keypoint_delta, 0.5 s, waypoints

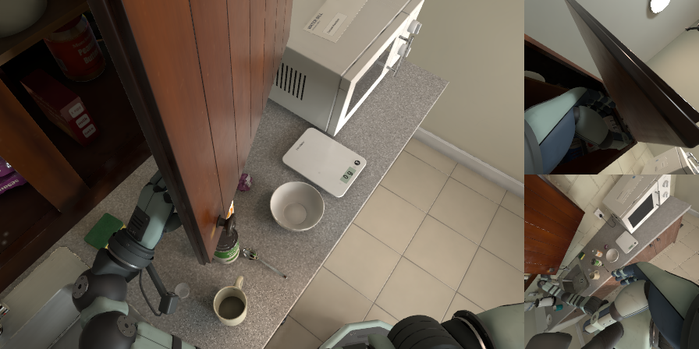R 549 300 273, -82 23 -52, -20 75 64, 81, tips 13 -10 103, 18 89 104, 3 90 105, -11 90 102. L -80 497 264, 67 27 69, -6 95 -32, 50, tips 13 -8 104, 17 -71 105, 3 -71 106, -10 -71 102. Camera 1020, 2 87 49, 100 -2 0

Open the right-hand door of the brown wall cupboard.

R500500500 L595464560502536448528555459t500500500i500500500m500500500r500500500
